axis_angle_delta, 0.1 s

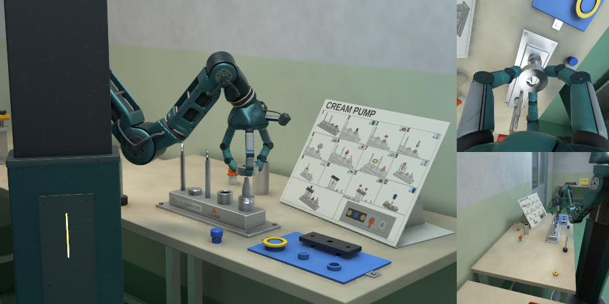R -100 -415 996, 0 0 -100, -37 93 0, 46, tips 0 -31 152, 27 16 152, -28 16 152. Base. Camera -1693 -35 1397, 96 -20 -22, -21 -98 0

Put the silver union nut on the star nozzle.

position: -0.2 0.1 -0.1; rotation: 0.94 0.21 0.28 0.1; gripper: 3.1; thumb: 0.0 1.1 -0.4; index: -1.2 -0.9 -0.5; middle: 1.2 -0.9 -0.5
base: 0.0 0.0 0.0
